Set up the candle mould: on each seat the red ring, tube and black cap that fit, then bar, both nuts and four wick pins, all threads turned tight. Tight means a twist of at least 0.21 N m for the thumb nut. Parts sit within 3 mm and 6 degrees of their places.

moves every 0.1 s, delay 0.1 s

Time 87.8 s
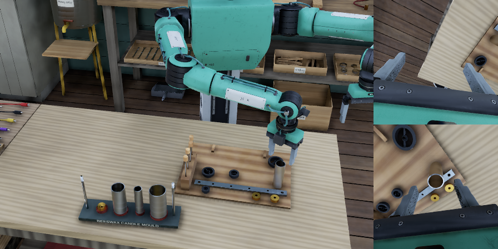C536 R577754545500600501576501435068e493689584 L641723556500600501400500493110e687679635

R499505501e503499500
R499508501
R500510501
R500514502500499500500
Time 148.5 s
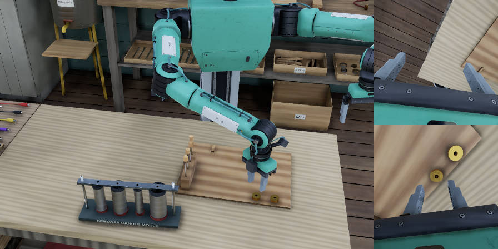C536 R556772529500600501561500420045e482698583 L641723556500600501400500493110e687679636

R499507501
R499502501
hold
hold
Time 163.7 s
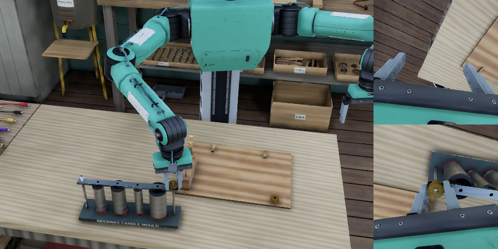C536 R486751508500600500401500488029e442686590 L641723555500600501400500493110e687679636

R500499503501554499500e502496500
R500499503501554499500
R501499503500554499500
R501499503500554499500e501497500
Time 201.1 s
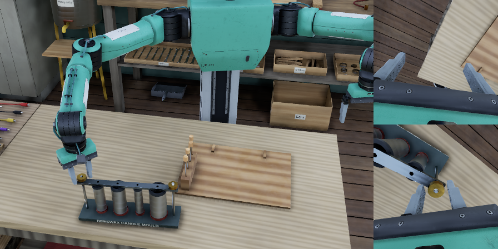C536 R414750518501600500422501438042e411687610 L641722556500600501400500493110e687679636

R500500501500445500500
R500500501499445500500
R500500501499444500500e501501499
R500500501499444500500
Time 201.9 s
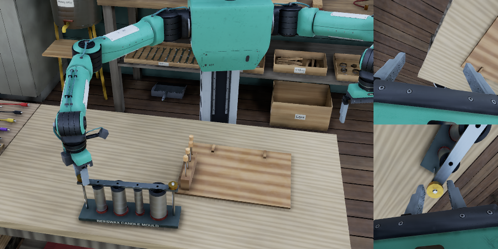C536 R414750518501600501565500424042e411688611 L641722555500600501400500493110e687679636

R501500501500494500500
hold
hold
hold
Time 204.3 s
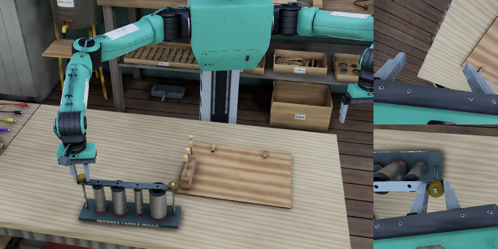C536 R413750518500600500400500506029e411687611 L641722556500600501400500493110e687678636

R501499501500554500500e501497500
R500499501500554500500
R501499501500554500500
R501499501501554500500e503498498
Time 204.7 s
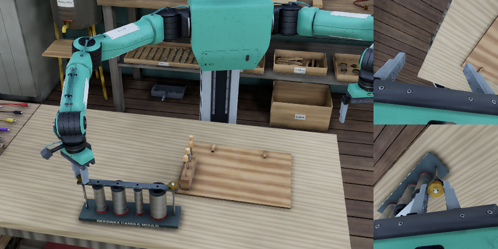C536 R413750518500600500433500574029e411686610 L641722556500600501400500493110e687678636

R501499501501554499500
R501499501500554500500
R500499501500554500500e501498499
R500499501501553500500
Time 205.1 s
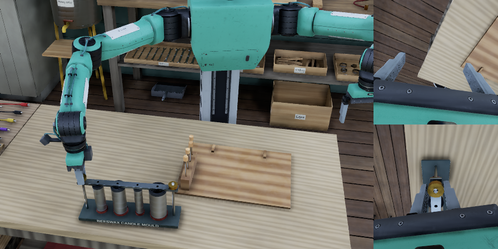C536 R413751518501600500505500600029e411685611 L641722556500600501400500493110e687679636

R500499501501553500500
R501499501500554500500e501497499
R500499501500551500500
R500499501500533500500
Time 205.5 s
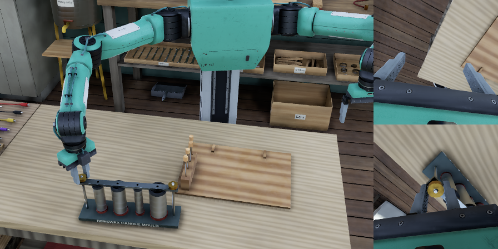C536 R413751518500600500573499568029e411685610 L641722555500600501400500493110e687678636

hold
hold
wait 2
R500499501500500500513
hold
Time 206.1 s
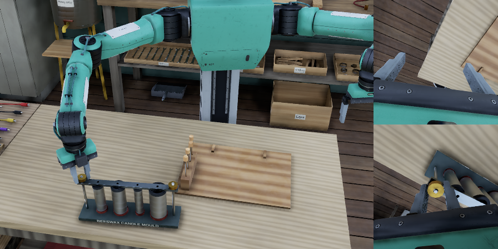C536 R413751518500600500585500553029e411684610 L641722556500600501400500493110e687678636

hold
hold
R501499501500496500500
R501499501500478500500
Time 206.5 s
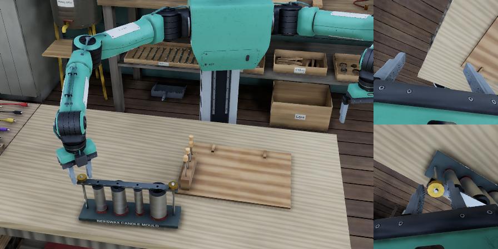C536 R413750518500600500585499553042e411684610 L641722556500600501400500493110e687678636

R500500501500457500500
R499501501500447500500e502500499
R500500501500445500500
R501499501499444500500
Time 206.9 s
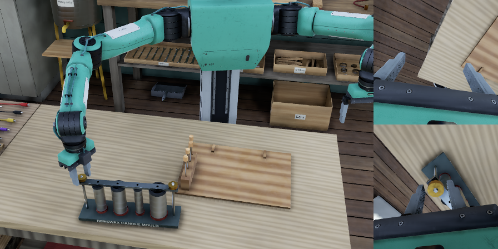C536 R413751518500600501549499587042e411685610 L641723556500600501400500493110e687678636

R500499501499444499500
R499500501500444500500e502500499
R500500501500444500500
R501499501500444500500
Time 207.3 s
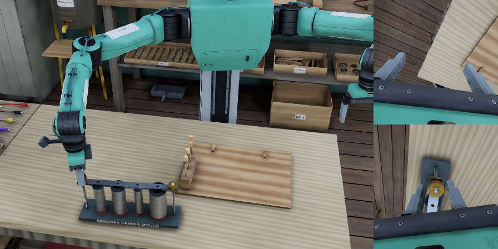C536 R413750518501600500471500596042e411685610 L641722556500600501400500493110e687679636

R500500502499445500500
R499501502499444500500e500501499
R500500501500444500500
R501499500500444500500
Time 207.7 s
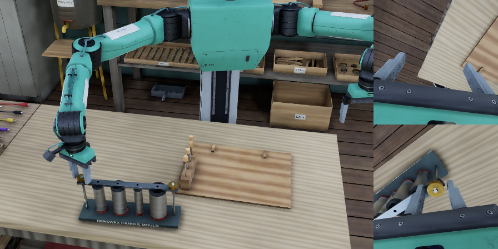C536 R413751518501600500411501545042e410686611 L641722556500600501400500493110e687679636

R501500501499445500500e501500498
R499499501499445500500
R500498501499444500500
R500500501500444500500
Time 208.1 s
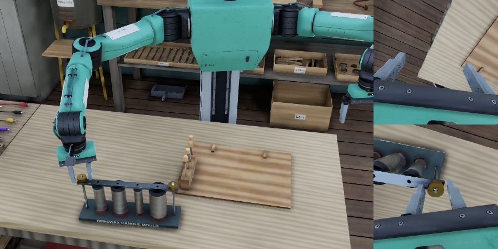C536 R413750518501600500406501467042e411686611 L641723556500600501400500493110e687679636

R500501501499444500500e501500498
R500500501499444500500
R500499501499444500500
R500500501499445500500
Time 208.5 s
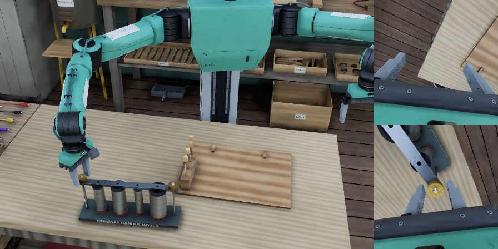C536 R413750518501600500459501409042e411687611 L641722555500600501400500493110e687679636

R500500501499445500500e501500498
R500500502499444500500
R501499501499444500500
R500500501499444501500
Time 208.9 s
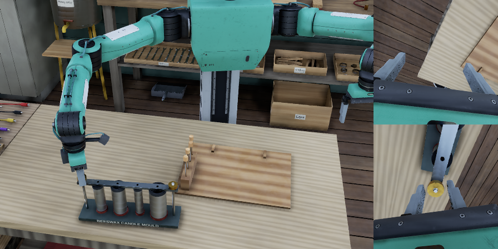C536 R413750518501600500537500407042e410688611 L641722555500600501400500493110e687679636

R500500501499448501500e501500497
R500499501500467500500
R500499501500487500500
R500500501500498500500
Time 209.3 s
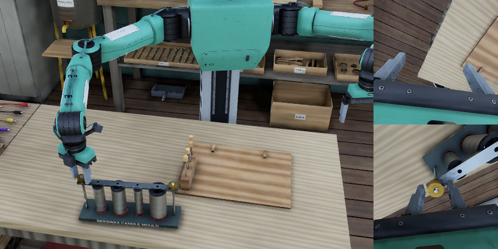C536 R413750518501600501587500451042e410688611 L641722556500600501400500493110e687678636

hold
R500499501500500500460
R500499501500500500500
hold
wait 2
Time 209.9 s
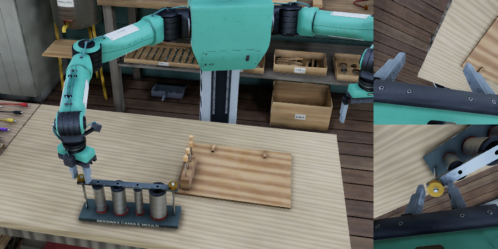C536 R413750518501600501588500453042e411688610 L641722556500600501400500493110e687678636

hold
hold
hold
R500500501500504500500
R500500501500522500500
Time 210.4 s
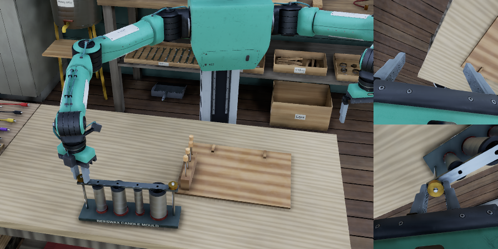C536 R413750518501600501588500453029e411688610 L641722556500600501400500493110e687678636

R500500501500541500500
R500500501500551500500e501498499
R500500501500553500500
R500500501501553500500
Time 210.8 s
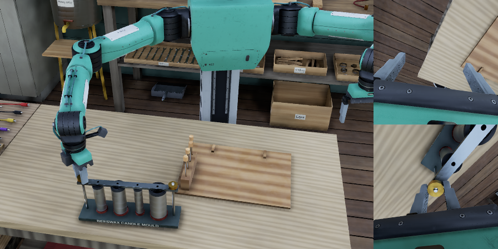C536 R413750518501600500556500417029e410688611 L641722556500600501400500493110e687679636

R500500501501554500500e502500499
R500500501501554500500
R500500501501554500500e502498499
R500500501501553500500
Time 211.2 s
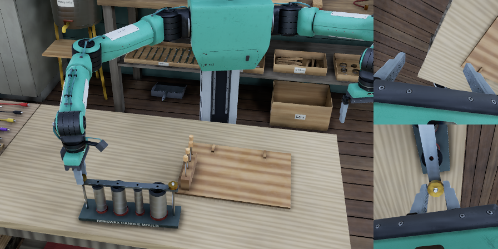C536 R413750518501600500482500402029e410688611 L641722556500600501400500493110e687679636

R500500501501553500500
R500500501501554500500e503498497
R500500501501554500500
R500500501501554499500
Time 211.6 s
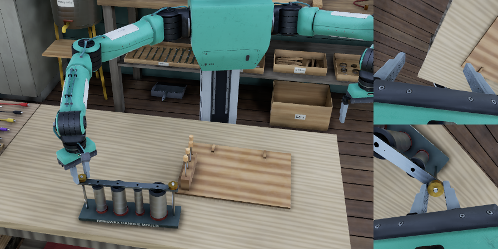C536 R413750518500600500419500442029e410687611 L641723556500600501400500493110e687678636

R500500501501553499500e502499499
R500500501500553499500
R500500501500554500500
R500500501501554500500e503498497
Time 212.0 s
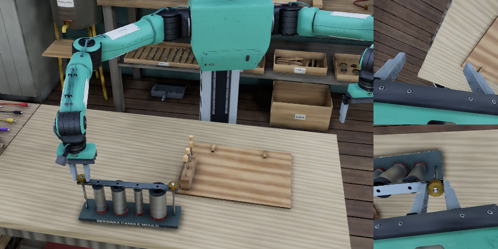C536 R413750518501600500401500515029e410686611 L641722556500600501400500493110e687678636

R500500501500554499500
R500500501500553500500
R500500501501553500500e503498497
R500500501500554500500
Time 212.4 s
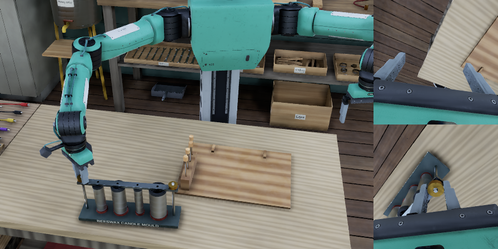C536 R414750518501600500440500580029e411686611 L641723556500600501400500493110e687678636

R500500501501554500500
R500500501501554500500e503498497
R500500501501553500500
R500500501501553500500
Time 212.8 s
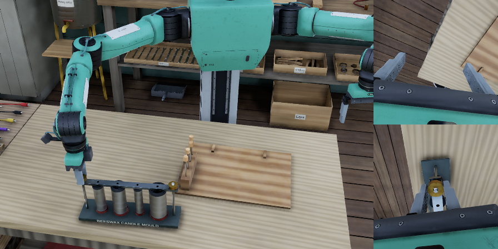C536 R414750518501600500513500599029e411685610 L641722556500600501400500493110e687679636

R500500501501550500500
R500500501501532500500e503497498
R500500501500513500500
hold
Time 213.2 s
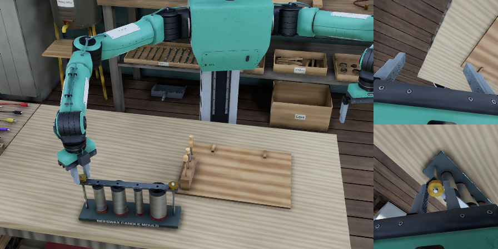C536 R414751518501600500571499571029e411685610 L641722556500600501400500493110e687679636

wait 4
R499500501
hold
hold
R499501501500500500513
hold
